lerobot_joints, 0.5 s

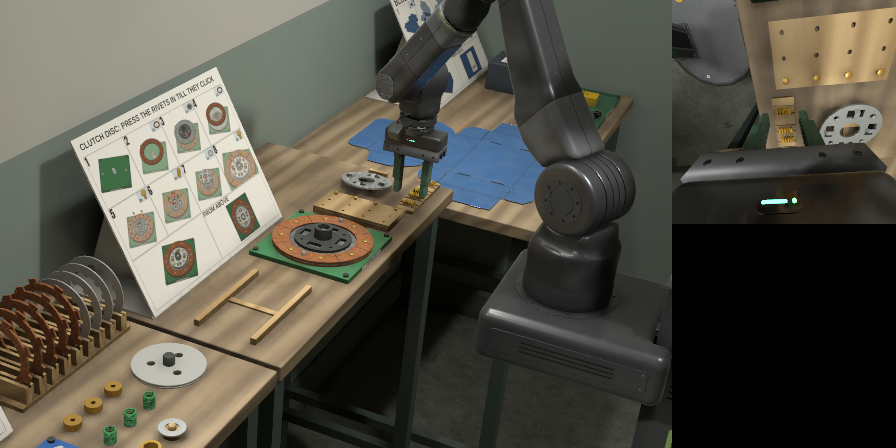R joints 23 40 102 0 38 68, 424 -227 44, 0 0 -100, 100 -2 0, 42. Torso joints 490. Base. Camera -200 1625 939, 34 -82 -45, -91 -42 7
{"j1.pos": 23.2, "j2.pos": 40.2, "j3.pos": 101.6, "j4.pos": -0.2, "j5.pos": 38.3, "j6.pos": 67.9, "grip.pos": 38, "t1.pos": 490.3, "forward.pos": 0.0, "left.pos": 0.0, "turn_left.pos": 0.0}

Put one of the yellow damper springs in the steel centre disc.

{"j1.pos": 23.0, "j2.pos": 41.5, "j3.pos": 101.9, "j4.pos": -0.2, "j5.pos": 36.7, "j6.pos": 68.2, "grip.pos": 38, "t1.pos": 490.3, "forward.pos": 0.0, "left.pos": 0.0, "turn_left.pos": 0.0}
